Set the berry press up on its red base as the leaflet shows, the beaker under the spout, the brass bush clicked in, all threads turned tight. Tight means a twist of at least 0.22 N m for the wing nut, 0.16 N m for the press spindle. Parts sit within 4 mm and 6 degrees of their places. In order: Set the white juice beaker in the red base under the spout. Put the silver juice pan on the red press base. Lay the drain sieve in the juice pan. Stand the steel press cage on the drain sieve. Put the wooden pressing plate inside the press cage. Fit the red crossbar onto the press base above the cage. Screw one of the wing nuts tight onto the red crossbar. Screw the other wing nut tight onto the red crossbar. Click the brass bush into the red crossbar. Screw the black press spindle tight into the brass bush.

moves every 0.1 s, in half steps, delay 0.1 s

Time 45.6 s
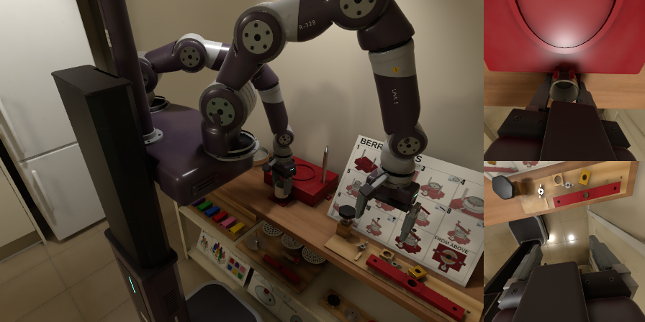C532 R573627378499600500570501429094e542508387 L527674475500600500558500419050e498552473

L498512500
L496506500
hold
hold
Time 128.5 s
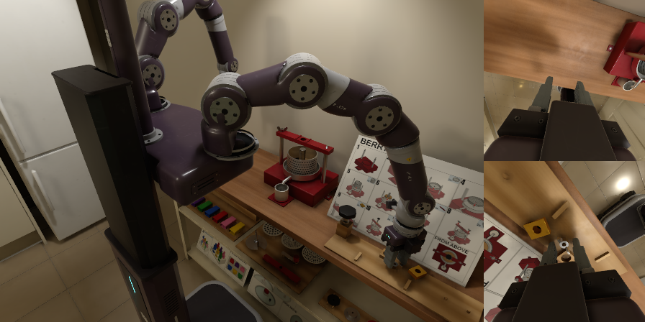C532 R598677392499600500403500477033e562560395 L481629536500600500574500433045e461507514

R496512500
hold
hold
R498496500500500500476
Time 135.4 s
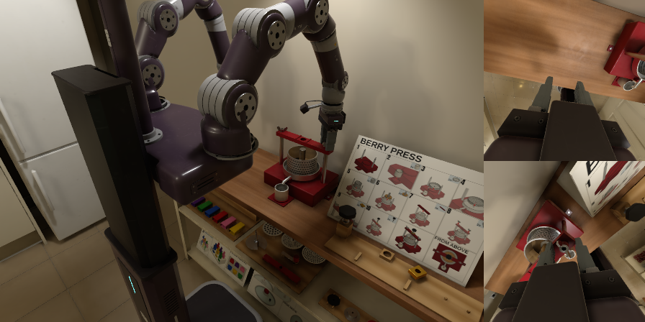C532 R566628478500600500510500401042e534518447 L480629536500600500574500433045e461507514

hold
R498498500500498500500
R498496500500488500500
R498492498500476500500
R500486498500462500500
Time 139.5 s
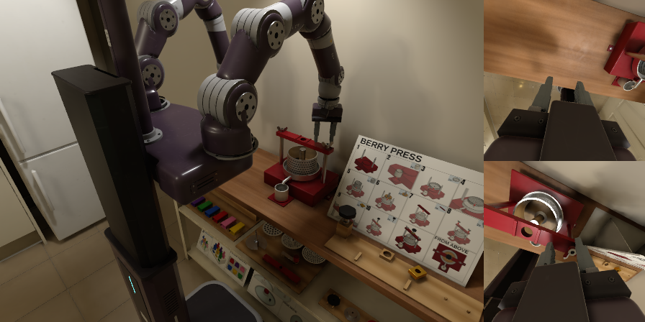C532 R564626482500600500599500483042e532518450 L480629536500600500574500433045e460507514

R483498436500484500500
R465498455498484500500
R454498479498482500500
R456500509498482500500
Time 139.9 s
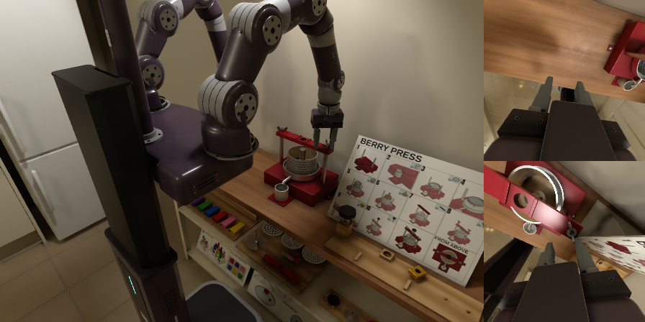C532 R560626472500600501600500496042e531513444 L480628535500600500574500433045e460507514

R466500532498482500500
R481498548498482502500
R497498552500482500500
R517500544502482500500
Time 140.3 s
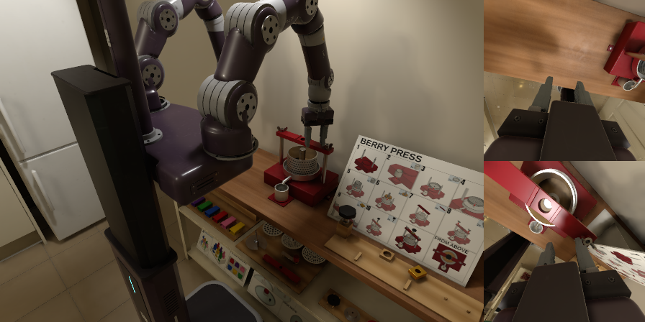C532 R555626479500600499600500509042e527513447 L480629536500600500574500433045e461507513

R534500525502482500500
R544498497502482500500
R544498473502482500500
R533498454500482500500
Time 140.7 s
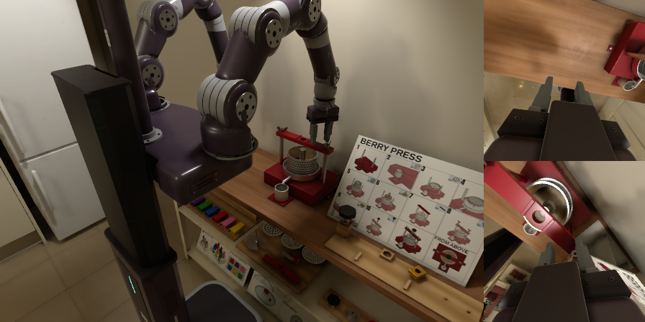C532 R562626482500600500597500522041e530517450 L480629536500600500574500433045e461507514

R519498442500482498500
R497498440500482498500
R479498450500482498500
R462498473498484500500
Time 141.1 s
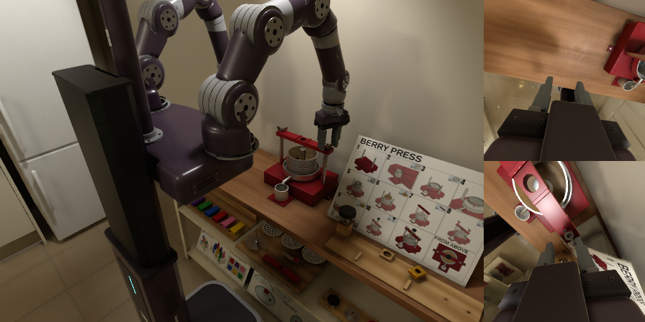C532 R564626471500600500593500536042e533514444 L480629536500600500574500433045e460507514

R454498497498484502500
R456500523498482502500
R467500540500482500500
R483500548500482500500
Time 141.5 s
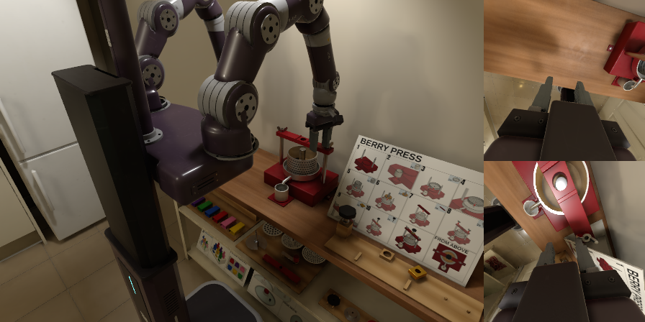C532 R556627472500600500588500547042e529512444 L480628535500600500574500433045e461507513

R501498548500482500500
R524498532500482500500
R544498509502482500500
R552498485502482500500
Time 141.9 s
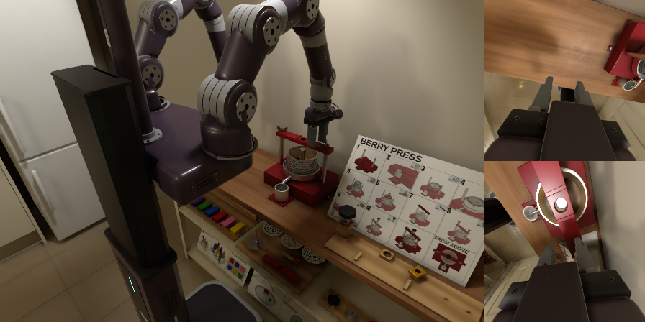C532 R558626480500600499581500558041e529515449 L480629536500600500574500433045e461507514

R545498463500482500500
R533500450500482498500
R523500448500484498500
R516498476500490500500
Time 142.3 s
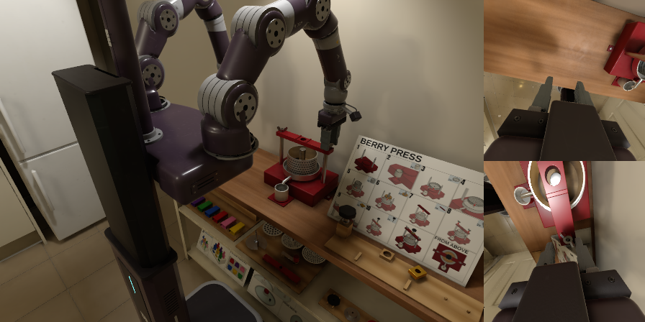C532 R567627473500600500572500569042e534516445 L480629536500600500574500433045e460507514

R508498510
R492498534
R479498540
R480498526
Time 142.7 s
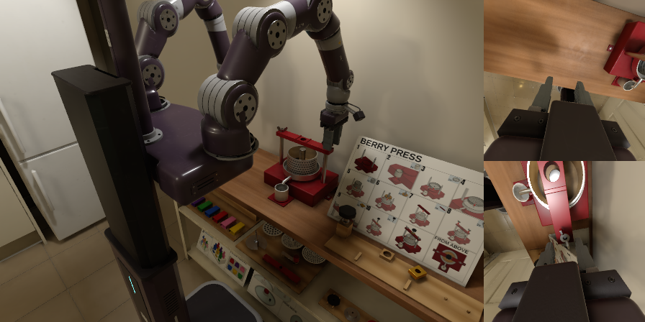C532 R568627476500600500570500571042e535517445 L480629536500600500574500433045e461507514

R490498508
hold
hold
hold
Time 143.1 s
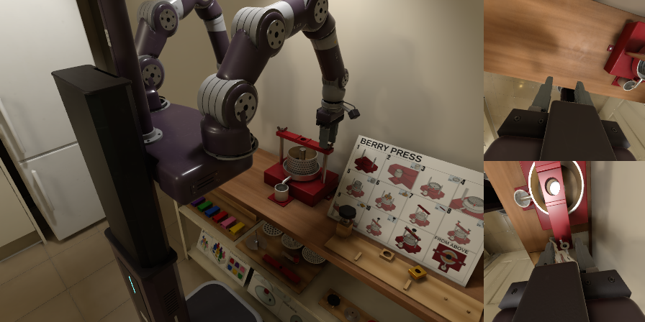C532 R566627478500600500571500571042e533517447 L480629536500600500574500433045e461507513

hold
R498502500500488500495
R498508500500476500490
R500510498502472500500
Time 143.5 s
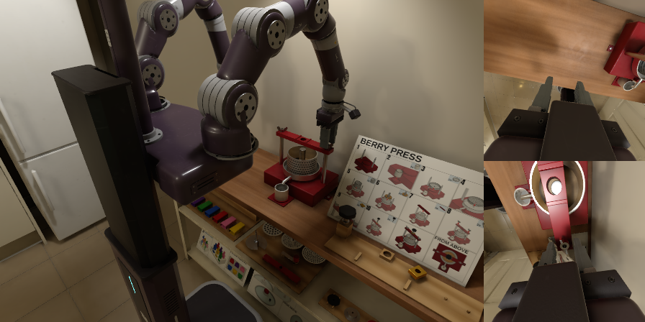C532 R566627478500600500566500575032e533517447 L480629536500600500574500433045e461507514

R500508498502474498500
R500504498500484498500
R498500498
hold
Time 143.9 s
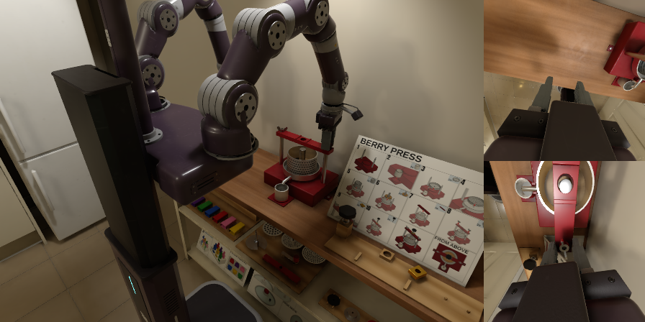C532 R566629478500600500554500584032e534519447 L480629536500600500574500433045e461507513

R498498498500500500477
hold
hold
hold
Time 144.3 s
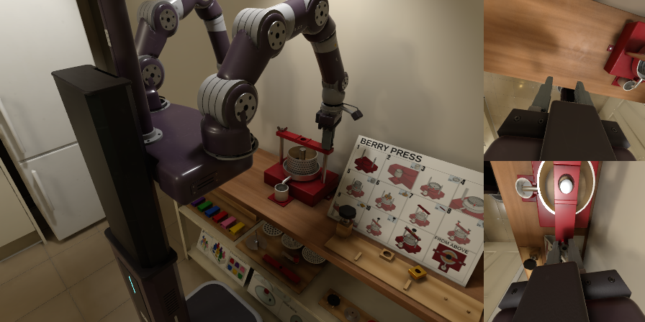C532 R566629478500600500554500584017e534519448 L480629536500600500574500433045e461507514

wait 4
R500498500502532500500
R500498500502562500500
R500498500502574500500
R500498500500574500500
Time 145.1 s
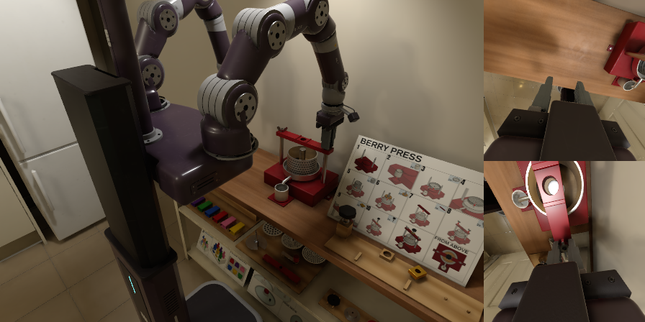C532 R566629478500600500576500565017e534519447 L480629536500600500574500433045e461507514

R500498500500576500500
R500498500502576500500
R500498500502574500500
R500498500502574500500
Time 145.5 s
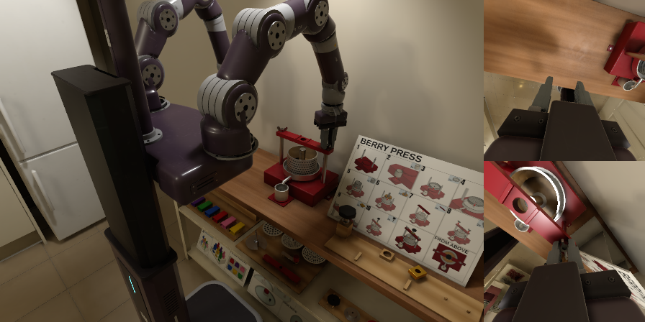C532 R566629478500600500599500515017e534519448 L480629536500600500574500433045e461507514

R500498500502576500500
R500498500502576502500
R500496500500574502500
R500498500500574500500
